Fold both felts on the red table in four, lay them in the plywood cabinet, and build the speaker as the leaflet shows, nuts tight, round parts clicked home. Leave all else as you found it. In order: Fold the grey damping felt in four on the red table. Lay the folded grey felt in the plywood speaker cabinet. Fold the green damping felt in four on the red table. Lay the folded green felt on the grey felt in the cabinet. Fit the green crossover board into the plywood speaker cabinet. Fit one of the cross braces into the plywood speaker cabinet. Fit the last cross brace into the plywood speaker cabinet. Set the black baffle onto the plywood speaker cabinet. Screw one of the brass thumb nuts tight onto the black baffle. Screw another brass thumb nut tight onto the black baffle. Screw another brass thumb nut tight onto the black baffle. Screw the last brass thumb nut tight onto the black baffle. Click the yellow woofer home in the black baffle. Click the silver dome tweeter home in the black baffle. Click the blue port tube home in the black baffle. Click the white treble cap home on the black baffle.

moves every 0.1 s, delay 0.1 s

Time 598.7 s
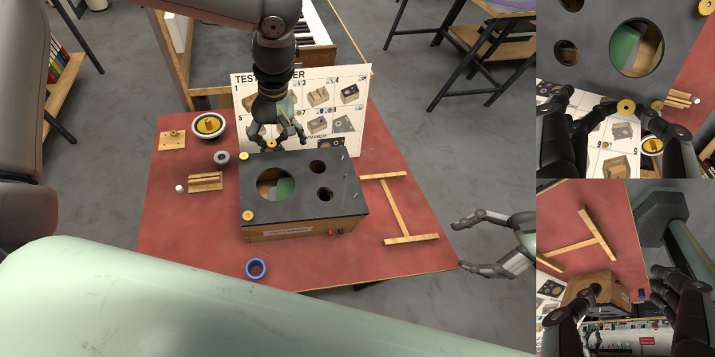C558 R607630285443582507488500401070t500455645i523544647m500543647r477543647e643553207 L505615348500600500406500465019t500520644i523422644m500483645r477414642e435518330

L534501498501481499500
L533502498501482500500e537500499
L534503498500482500500e539498496
L535503500501481499500e537505497
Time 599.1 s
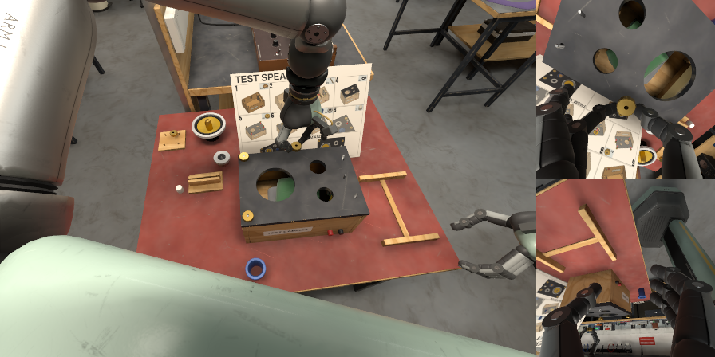C558 R607630285443582507488500401070t500455645i523544647m500543647r477543647e643554207 L520616347500600500420500440019t500520644i523422644m500483645r477414642e450521331

L535504500501481499500e537510497
L535505500501482499500
L536506500500482499500
L536506500500482500500
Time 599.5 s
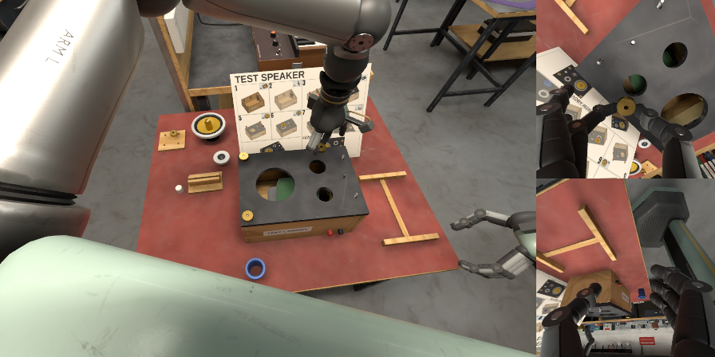C558 R607630285443582507488500401070t500455645i523544647m500543647r477543647e643554207 L536619348500600500440500420019t500520644i523422644m500483645r477414642e465523329

L535506500501482500500
L529505500501486499500
L520504500501490499500
L509502500500494500500
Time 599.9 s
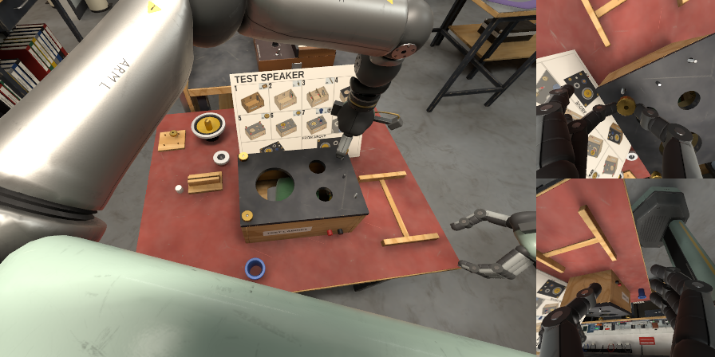C558 R607630285443582507488500401070t500455645i523544647m500543647r477543647e643554207 L550622348500600500461500408019t500520644i523422644m500483645r477414642e480530325

L501500499500498500500
Lt500480492i500501501m500527488
hold
hold
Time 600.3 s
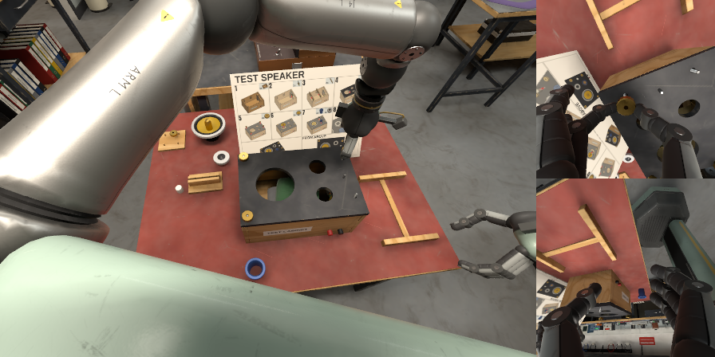C558 R607630285443582507488500401070t500455645i523544647m500543647r477543647e643554207 L552622348500600500465500406019t500519644i523422645m500482646r477414642e484532324

hold
L498502500
L497505501t500482492m500529486
L497506501
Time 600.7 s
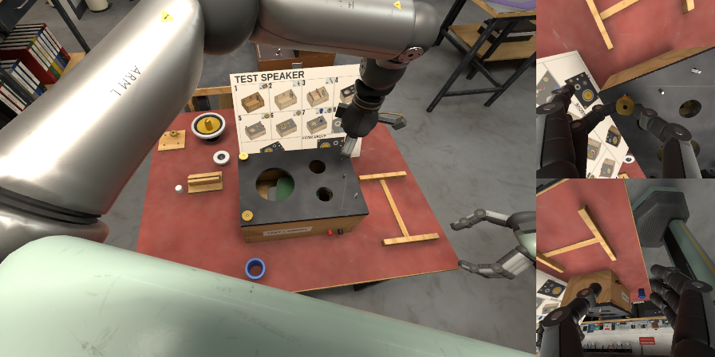C558 R607630285443582507488500401070t500455645i523544647m500543647r477543647e643554207 L552623349500600500464500407019t500519644i523422645m500482646r477414642e484532324

L498505500
L499505498
L499504498
L499503499
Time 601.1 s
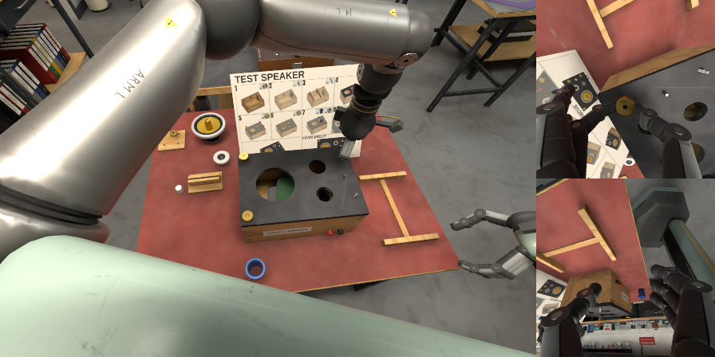C558 R607630285443582507488500401070t500455645i523544647m500543647r477543647e643554207 L552626349500600500464500407019t500519644i523422645m500482646r477414642e484534324

L498503499
L498503499
hold
L499500499
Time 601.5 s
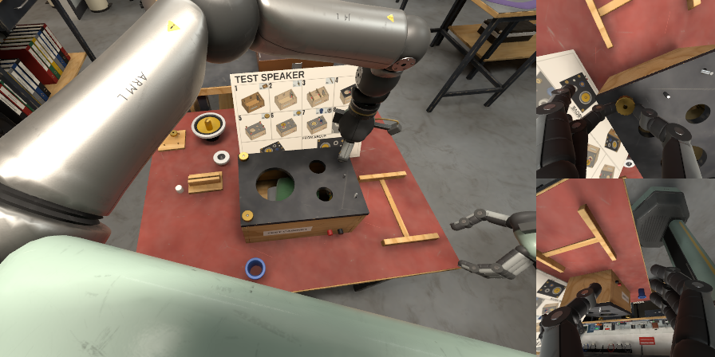C558 R607630285443582507488500401070t500455645i523544647m500543647r477543647e643554207 L551627349500600500464500407019t500519643i523422645m500482646r477414642e484535325

hold
hold
L499501499
L499502499
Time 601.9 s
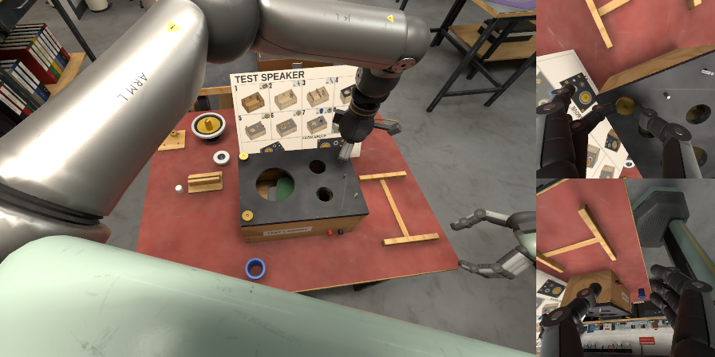C558 R607630285443582507488500401070t500455645i523544647m500543647r477543647e643554207 L552627349500600500464500407019t500519643i523422645m500482646r477414642e484535325

L499503499
L499503499
L500502499
L500502499
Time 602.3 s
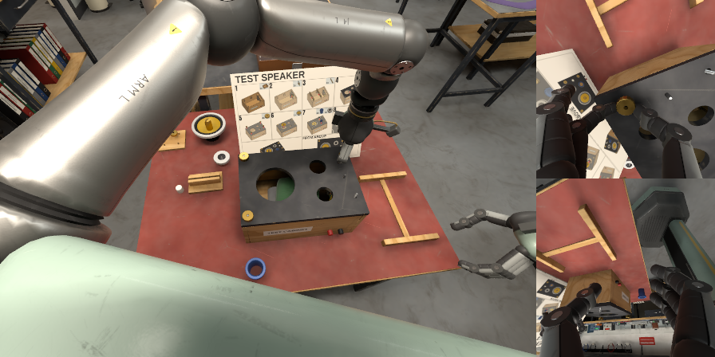C558 R607630285443582507488500401070t500455645i523544647m500543647r477543647e643554207 L552629349500600500465500406019t500519644i523422645m500483646r477414642e484536325

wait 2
L500501499500511500500e504497497
L500501500500524500500
L500501500499538500500
L501501500499548500500e509489492
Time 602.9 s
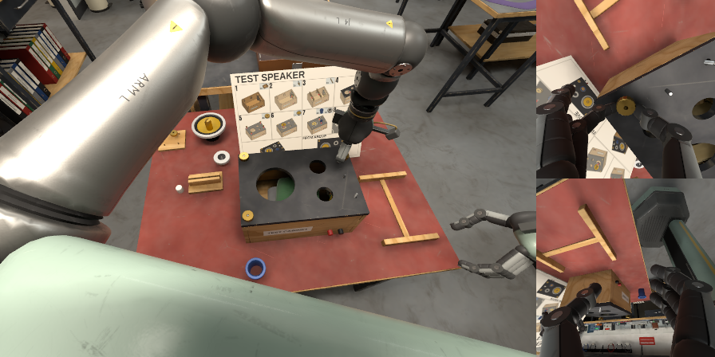C558 R607630285443582507488500401070t500455645i523544647m500543647r477543647e643554207 L552629349500600500449500414019t500519644i523422645m500483645r477414642e485534324

L502501499500553500500
L502501499500554500500
L502501498499554501500e507499495
L501501497499554501500e505504498
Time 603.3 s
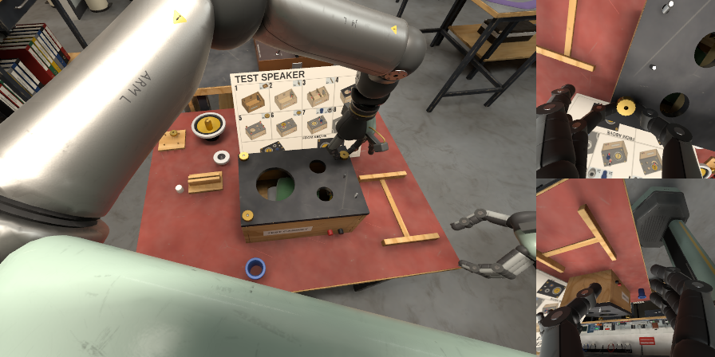C558 R607630285443582507488500401070t500455645i523544647m500543647r477543647e643554207 L552629350500600500404500471019t500519644i523422645m500483645r477414642e487528321

L501501496499553500500e504504499
L501501496499554500500e505503498
L500500495500555500500e505502498
L500501495500555501500e505504498
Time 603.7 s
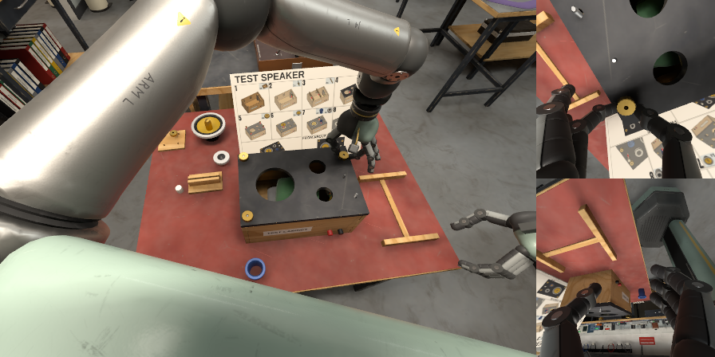C558 R607630285443582507488500401070t500455645i523544647m500543647r477543647e643554207 L553629349500600500413500549019t500519644i523422645m500483645r477414642e488529321

L499501495499554501500e506502497
L498500494499553501500e503501498
L497501494500554500500e502502500
L497501495500554500500e501502500
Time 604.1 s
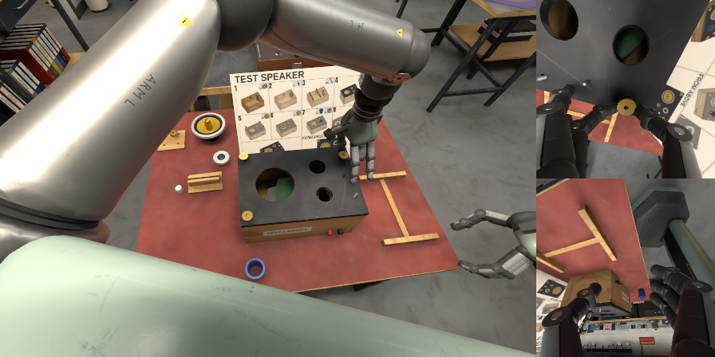C558 R607630285443582507488500401070t500455645i523544647m500543647r477543647e643554207 L554629348500600500475500597019t500520644i523422645m500483645r477414642e488529320

L496500495499554501500m500526488e502502499
L495500496499555501500e502501499
L495501496500554500500e501499500
L495500497500553500500e500499500
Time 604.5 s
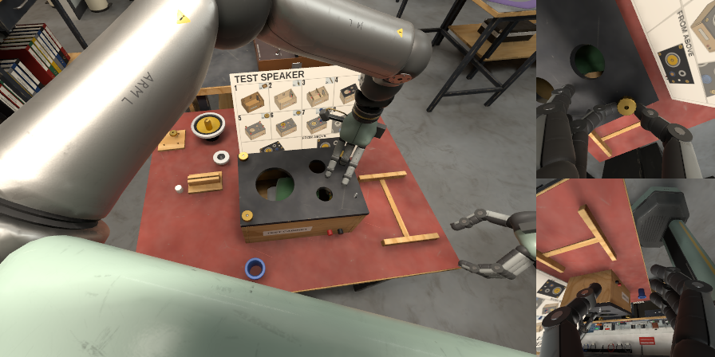C558 R607630285443582507488500401070t500455645i523544647m500543647r477543647e643554207 L553629347500600500553500585019t500520644i523422645m500483645r477414642e487528321

L495500498499553501500e500502500
L495501499499553501500e501501499
L495501499500554500500e500500500
L495500500500554500500e499501501
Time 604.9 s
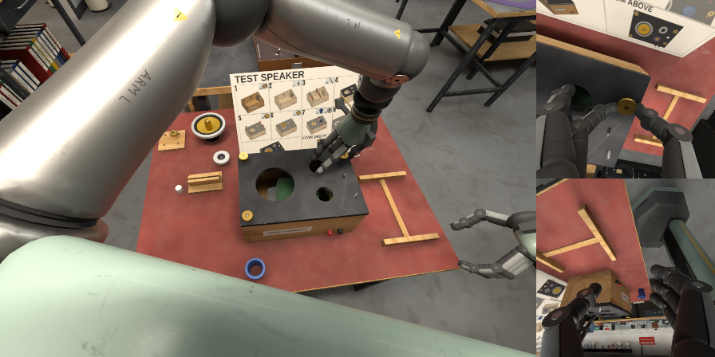C558 R607630285443582507488500401070t500455645i523544647m500543647r477543647e643554207 L552629347500600500598500522019t500520644i523422645m500483645r477414642e487527321

L495500501499553500500e500502501
L496500501499553500500e502500499
L496500501500553500500e502500499
L497500502500551500500e504496496
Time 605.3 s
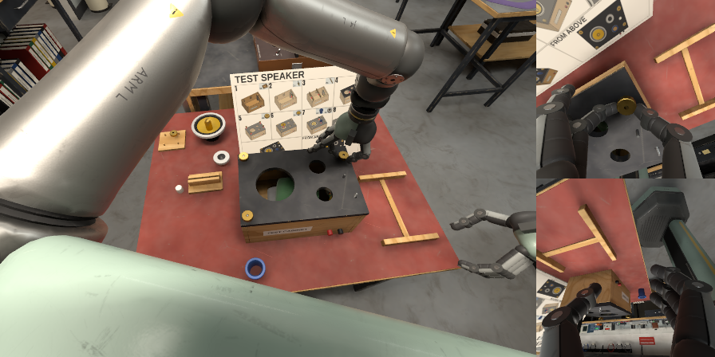C558 R607630285443582507488500401070t500455645i523544647m500543647r477543647e643554207 L551629347500600500583500444018t500520644i523422645m500484645r477414642e486527321

L498500502500542500500
L498500501500530500500
L498500500500517500500
L499500500
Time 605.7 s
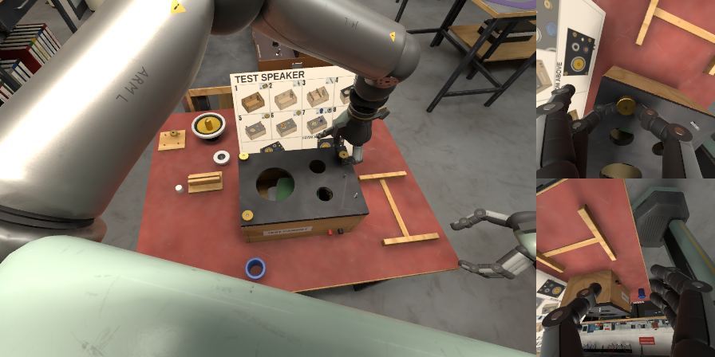C558 R607630285443582507488500401070t500455645i523544647m500543647r477543647e643554207 L551629348500600500534500406018t500520644i523422645m500484645r477414642e487524320

hold
hold
L501499499t500485495m500520492
L503499499t500495499m500507498r500499500
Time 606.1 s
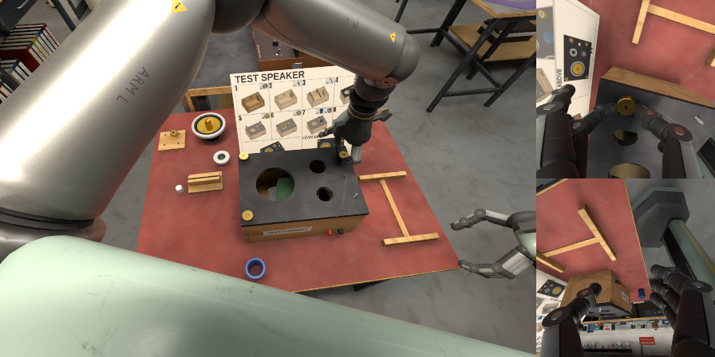C558 R607630285443582507488500401070t500455645i523544647m500543647r477543647e643554207 L551629348500600500529500404018t500520644i523422645m500483645r477414642e487523319

L503499499t500501500m500501500
L503499499500496499500m500500499
L502500499500477499500t500501499m500500499r500500501
L501500499500457500500r500502501
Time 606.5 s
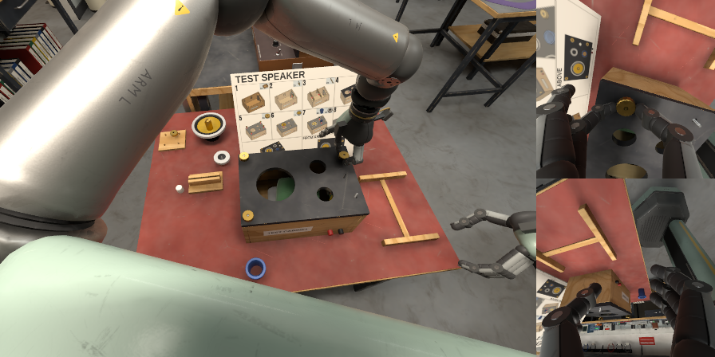C558 R607630285443582507488500401070t500455645i523544647m500543647r477543647e643554207 L552629348500600500535500406024t500522644i523422645m500480646r477413641e488524319

L500499499501447500500t500502500i500498499m500498500r500499500
L499499498501445500500t500503500m500498500
L499499498501446499500
L499499499501447499500t500501500r500497498
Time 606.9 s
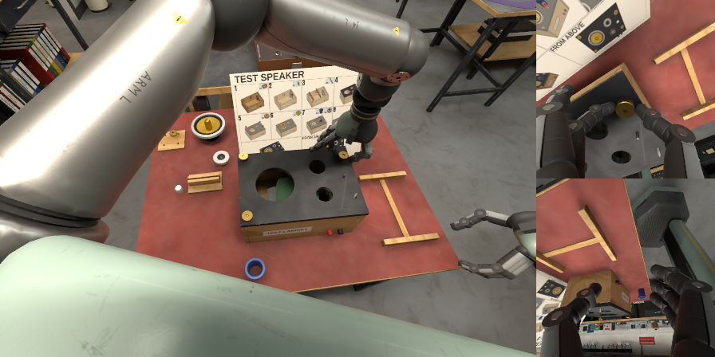C558 R607630285443582507488500401070t500455645i523544647m500543647r477543647e643554207 L552629348500600500591500459028t500524644i523421645m500478646r477415643e486529322

L499499499500446500500i500493497m500499500r500494496
L498499499500446500500i500491495r500493495
L498499499501446500500t500501501i500488493m500498501r500494496e503507500
L498499499501446500500i500487492r500490493e503500498
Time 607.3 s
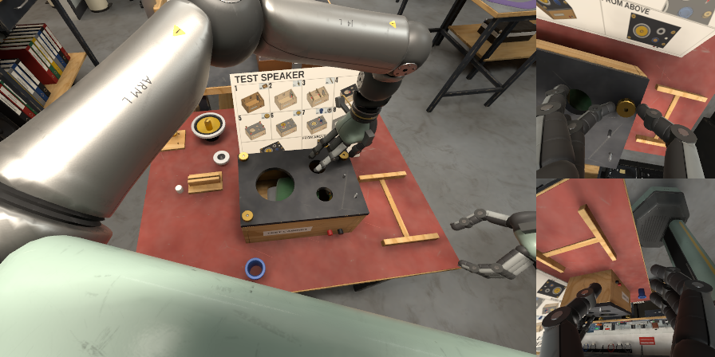C558 R607630285443582507488500401070t500455645i523544647m500543647r477543647e643554207 L552629348500600500592500539030t500525644i523414641m500477646r477412641e485536324

L499499499501446499500t500502501i500488492m500498501r500492494e504499498
L499499499501446499500i500491493r500489491e503502499
L498499499500446499500m500499500e504503499
L498500499500446500500i500497497r500492493e503501498
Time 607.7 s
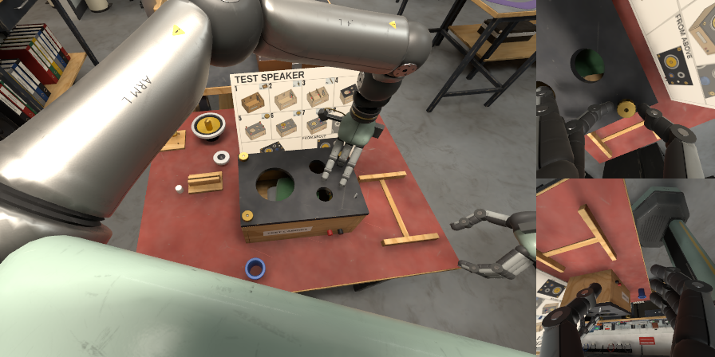C558 R607630285443582507488500401070t500455645i523544647m500543647r477543647e643554207 L552629348500600500535500593033t500526645i523401632m500476647r477404635e485536324

L499499499500446500500i500496497r500493494e503500498
L499499499501446499500r500496496e503501499
L498499499501446499500r500496497e501502500
L498499499500446500500i500499499e502503499
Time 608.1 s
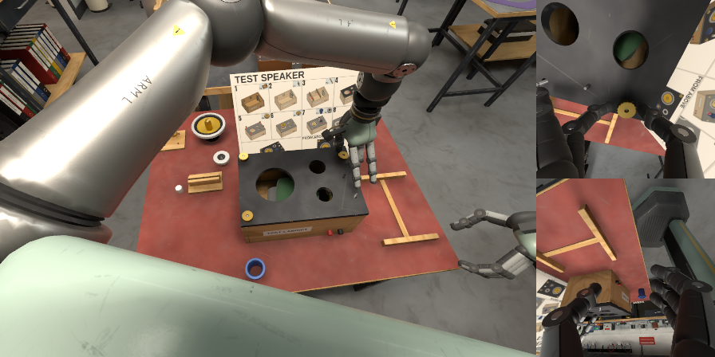C558 R607630285443582507488500401070t500455645i523544647m500543647r477543647e643554207 L552629348500600500456500590034t500526645i523398630m500475647r477399630e485536324

L499499499500446500500r500499499e504503498
L499499499500446500500e503501498
L498499499501445499500e502499499
L498499499501446499500e502499499
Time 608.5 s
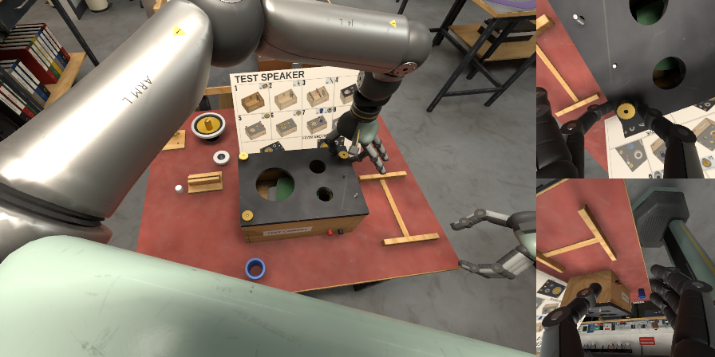C558 R607630285443582507488500401070t500455645i523544647m500543647r477543647e643554207 L552629348500600499404500530034t500526645i523397629m500475647r477398629e485536324

L498499499500446499500e502503500
L499499499500445500500e502503499
L499499499501446500500e504501498
L499500498501447500500e503504499
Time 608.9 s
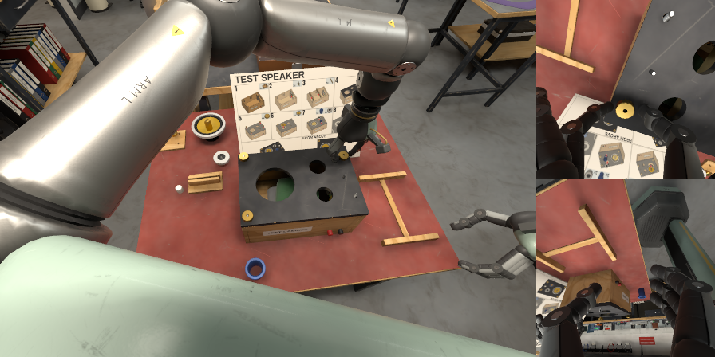C558 R607630285443582507488500401070t500455645i523544647m500543647r477543647e643554207 L552629348500600500414500450034t500526645i523397629m500475647r477398629e485536324

L499499499500446499500
L498499499500450499500
L498499499500469500500
L498499499500489500500
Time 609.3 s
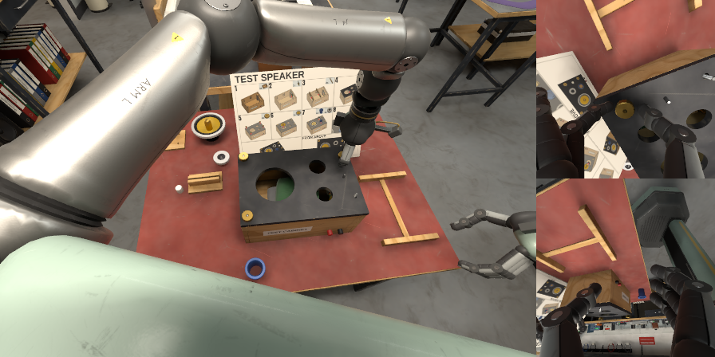C558 R607630285443582507488500401070t500455645i523544647m500543647r477543647e643554207 L552629348500600500470500404034t500526645i523397629m500475647r477398629e484539325

L499499499
hold
Lt500498500m500502500
Lt500495500m500505500
Lt500492500m500509500
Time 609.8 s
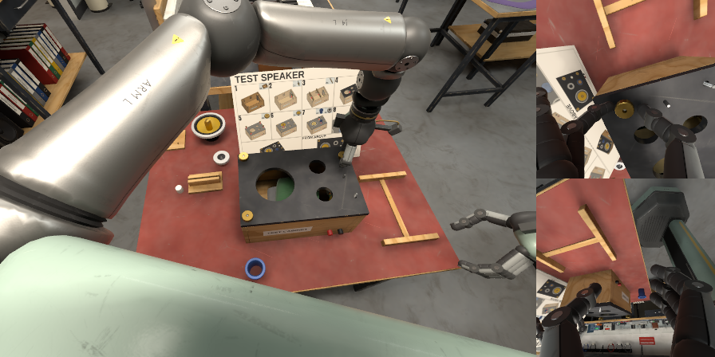C558 R607630285443582507488500401070t500455645i523544647m500543647r477543647e643554207 L552629348500600500474500403032t500526645i523397629m500476647r477398629e484540325

Lt500492500
Lt500495498i500502502m500510496r500502502
Lt500485493i500506505m500525488r500505505
Lt500476487m500539477r500506505
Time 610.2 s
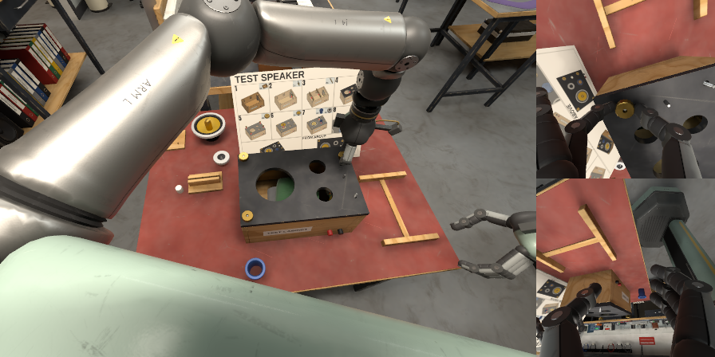C558 R607630285443582507488500401070t500455645i523544647m500543647r477543647e643554207 L552629348500600500474500403023t500521645i523398630m500480647r477398630e484540325

Lt500475487i500506505m500539477r500506505
L498498498500502500500t500473487i500506505m500541476r500506505e504495497
L498498499500511500500t500476489i500506505m500537480r500506505e504495497
L497498499500523500500t500474488i500507505m500541477r500507505
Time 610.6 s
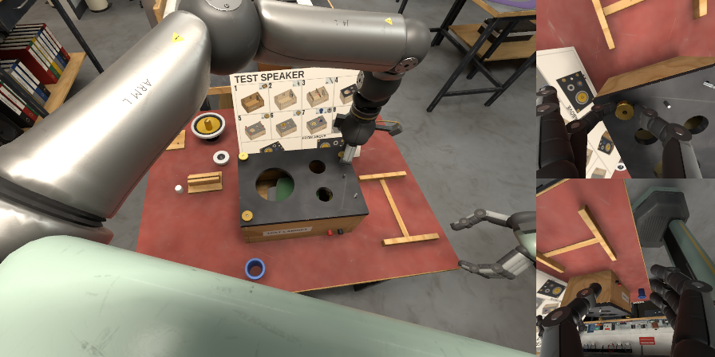C558 R607630285443582507488500401070t500455645i523544647m500543647r477543647e643554207 L552629348500600500471500404020t500519644i523406636m500481646r477405636e484539325

L497498499500536500500i500504503
L497498500500547500500t500477490i500503502m500537480
L497498500500553501500t500474488m500540477r500503502e506485493
L498498500500554501500t500474487
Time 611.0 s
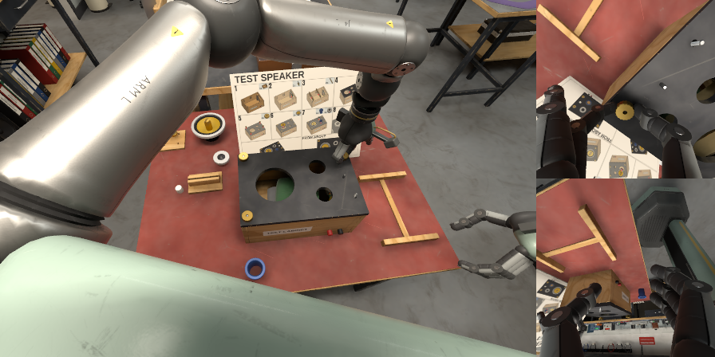C558 R607630285443582507488500401070t500455645i523544647m500543647r477543647e643554207 L552629348500600500423500436021t500519644i523411640m500481646r477411640e484536325

L498498500500554500500
L498498500499553500500e505487493
L498498501499553500500
L498498501500554500500e507493494
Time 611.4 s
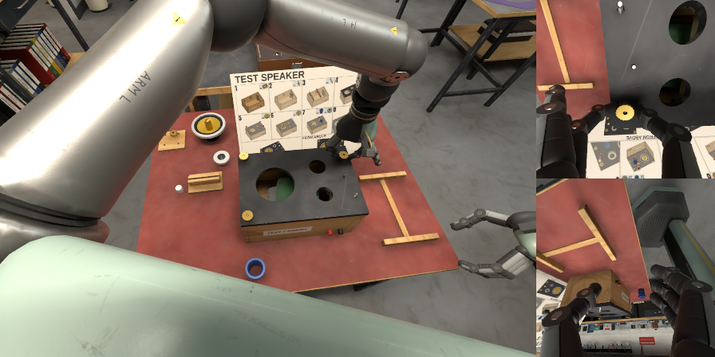C558 R607630285443582507488500401070t500455645i523544647m500543647r477543647e643554207 L552629348500600499401500511020t500519644i523412640m500482646r477413641e486530322

L499498500500554500500e504501498
L499498500500553500500e503503499
L500498500500553500500e503503499
L500498500500553500500e504501498
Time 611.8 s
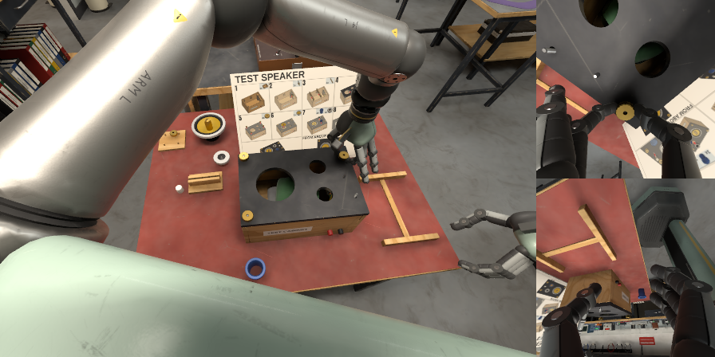C558 R607630285443582507488500401070t500455645i523544647m500543647r477543647e643554207 L552629348500600499439500579020t500519644i523412640m500482646r477413641e487528321

L500498499500553500500e504499497
L501498499500554500500e504502498
L501498498500554500500e503503499
L500498498500554500500e503502499
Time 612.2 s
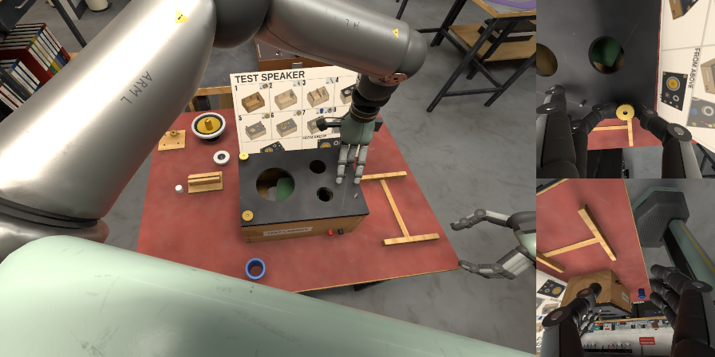C558 R607630285443582507488500401070t500455645i523544647m500543647r477543647e643554207 L552629348499600500514500599020t500519644i523412640m500482646r477413641e487528321

L500498497500554500500e503500498
L500498497499554500500e503500498
L500498496499553500500e503502499
L500498496499554500500e502501499
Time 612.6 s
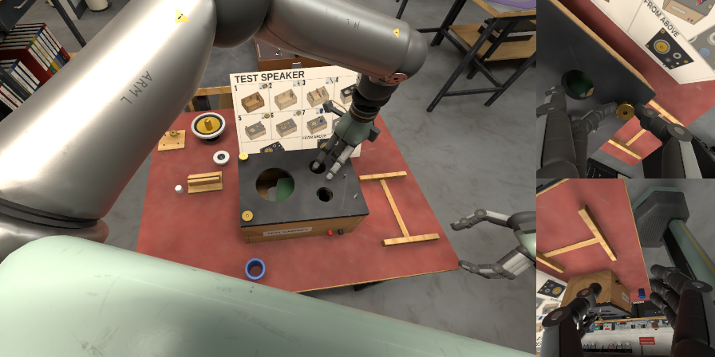C558 R607630285443582507488500401070t500455645i523544647m500543647r477543647e643554207 L552629348499600500581501559020t500519644i523412640m500482646r477413641e487528321

L499498496499554500500e502501499
L499498496500553500500e502501499
L498498495500553500500e502499498
L498498496499554500500e502501499
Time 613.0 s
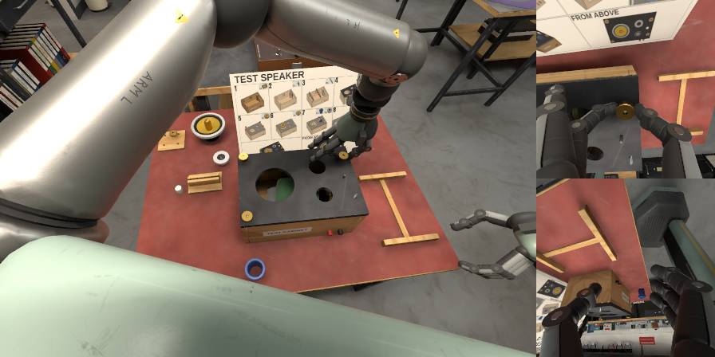C558 R607630284443582507488500401070t500455645i523544647m500543647r477543647e643554206 L552629348500600501599500484020t500519644i523412640m500482646r477413641e487528320

L497498496499554500500e502502500
L497498496499554500500e502502500
L496498496499553500500e504497497
L496498497500551501500e504492494
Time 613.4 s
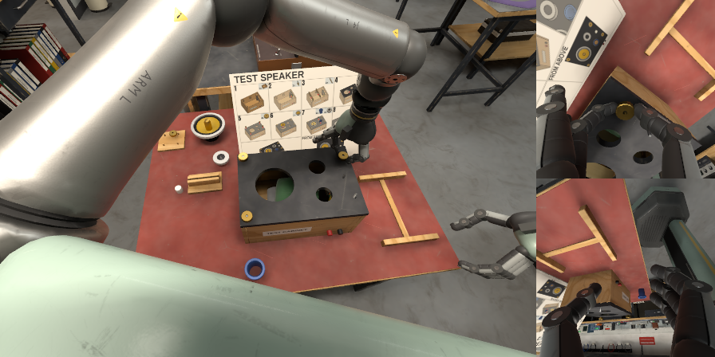C558 R607630284443582507488500401070t500455645i523544647m500543647r477543647e643554206 L553629348500600500556500417020t500519644i523412640m500482646r477413641e486528321

L496498497500542501500e506492493
L496498498499530500500
L495498498499516500500
hold
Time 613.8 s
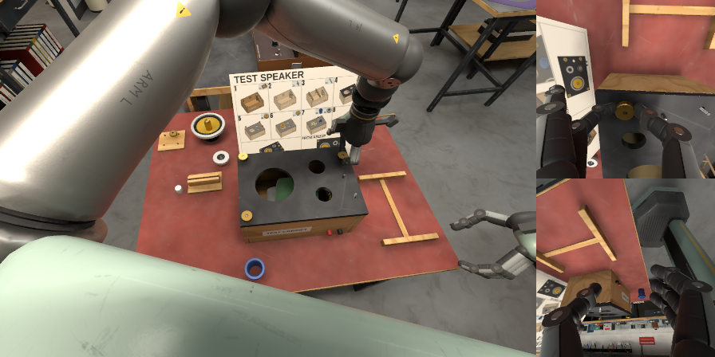C558 R607630285443582507488500401070t500455645i523544647m500543647r477543647e643554207 L553629348501600500504500400020t500519644i523412640m500481646r477413641e488524319

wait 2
Lt500486495m500522491
Lt500501500m500501500
Lm500500499
L496499499m500501500
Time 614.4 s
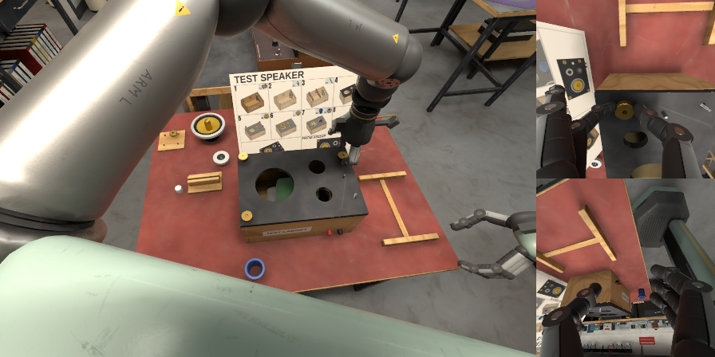C558 R607630285443582507488500401070t500455645i523544647m500543647r477543647e643554207 L553629348500600500502500400022t500520644i523412640m500480647r477413641e488524319

Lt500500499m500501499
Lt500501500
Lt500504500m500498500
Lm500498500
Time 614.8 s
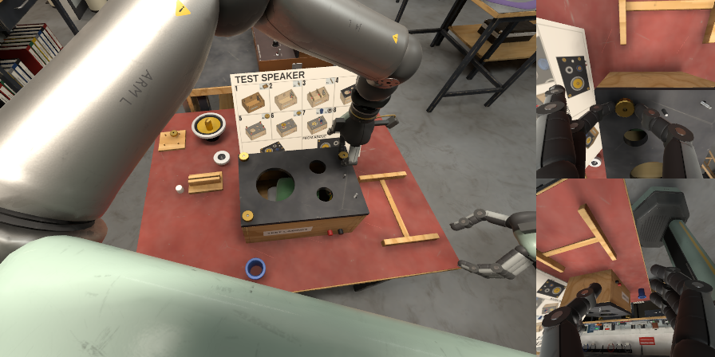C558 R607630285443582507488500401070t500455645i523544647m500543647r477543647e643554207 L552629348500600500502500400026t500522644i523412640m500478646r477413641e488524319

Lm500498500
Lt500501500i500497498r500496498
Lt500501500i500492494m500499500r500492494
Lm500499500
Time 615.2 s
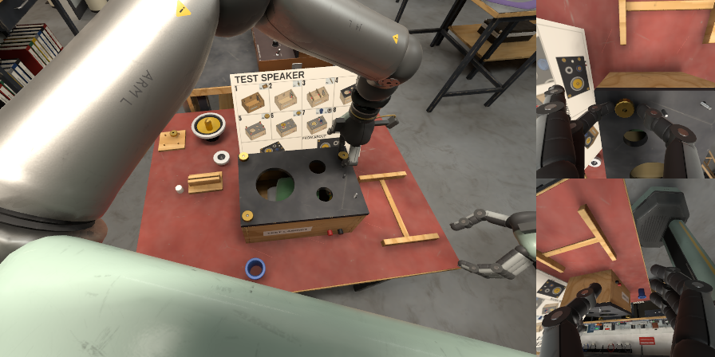C558 R607630285443582507488500401070t500455645i523544647m500543647r477543647e643554207 L552629348500600500502500400031t500525644i523410640m500476646r477411640e488524319

L499499499501488500500t500501500i500493494r500489491
L499499499501467500500t500501501i500492493r500488491
L499499499500452499500
L499499499500448499500
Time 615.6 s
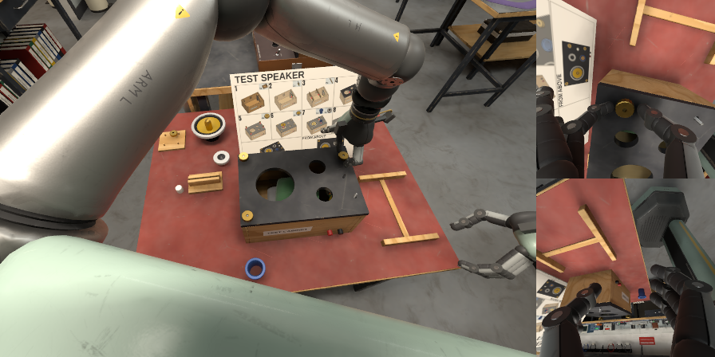C558 R607630285443582507488500401070t500455645i523544647m500543647r477543647e643554207 L552629348500600500534500406033t500526645i523401632m500475646r477402633e488525320

L498499499501447500500i500498498r500497497
L499499499501447500500
L499499498500447500500
L499499499500448500500i500499500
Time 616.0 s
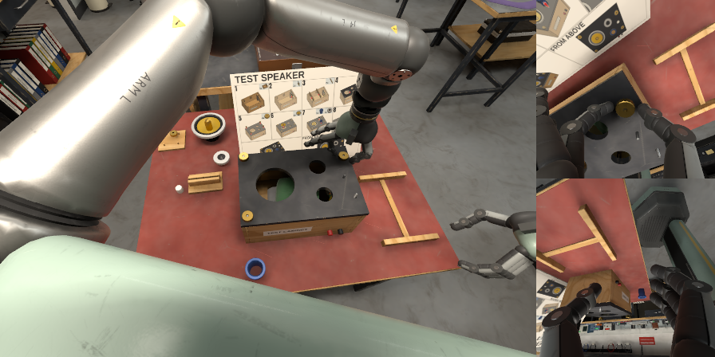C558 R607630285443582507488500401070t500455645i523544647m500543647r477543647e643554207 L552629348500600500591500460033t500526645i523398629m500475646r477398630e486532323

L498499499501448500500e502510501
L498499499501448500500e502506500
L499499499501448499500e503503499
L499500499500447499500e504500498
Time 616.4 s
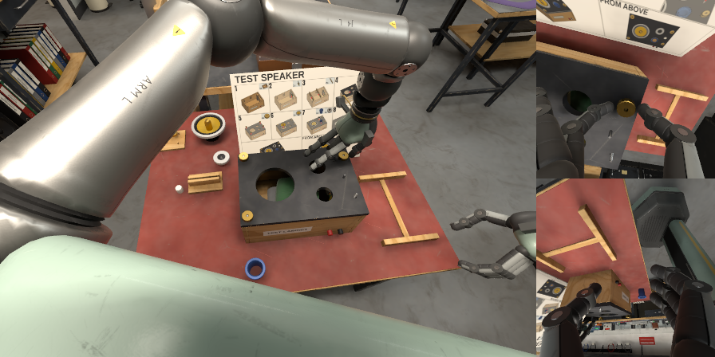C558 R607630285443582507488500401070t500455645i523544647m500543647r477543647e643554207 L552629348500600500593500537033t500526645i523397629m500475646r477398629e485536324

L498499499500447500500e503500498
L499499499501446500500e502503499
L499500499501446499500e503502499
L498499499500447499500e503501499
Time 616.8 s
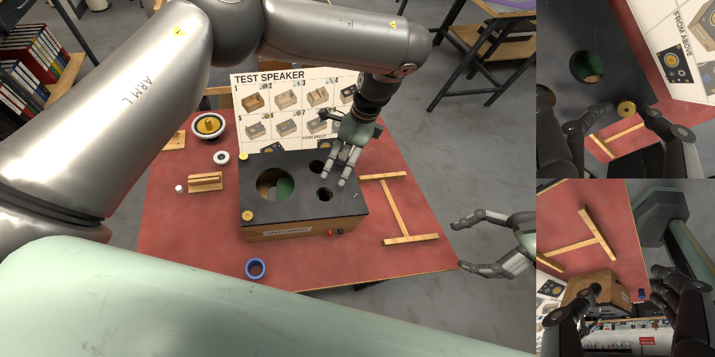C558 R607630285443582507488500401070t500455645i523544647m500543647r477543647e643554207 L552629348500600500538500592033t500526645i523397629m500475646r477398629e485536324

L498498499500448500500e503501498
L498499499500447500500e504502498
L499499499501447500500e502503499
L499499499501447499500e501502500
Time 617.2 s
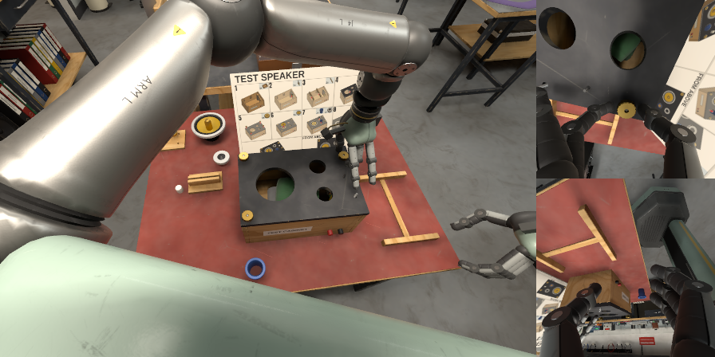C558 R607630285443582507488500401070t500455645i523544647m500543647r477543647e643554207 L552629348500600500460500592033t500526645i523397629m500475646r477398629e485536324

L498500499500447499500e502500499
L498499499500447500500e503500498
L499499499500447500500e504502498
L499499499501447500500e502502499
